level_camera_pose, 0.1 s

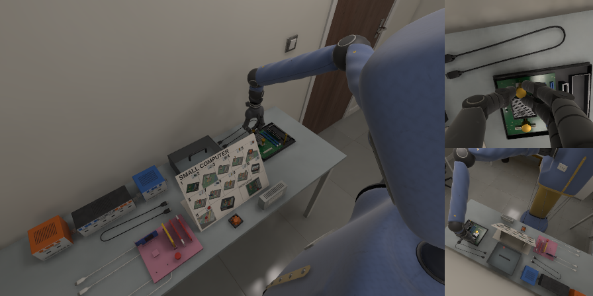R 154 989 1036, 0 100 0, 91 0 41, 9, tips 0 -16 177, 15 15 177, -15 16 178. Base. Camera 1065, -2 74 67, 100 3 0
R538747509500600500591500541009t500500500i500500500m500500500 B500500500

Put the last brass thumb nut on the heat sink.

R539747509500600500599500513000t500509497i500495498m500491496
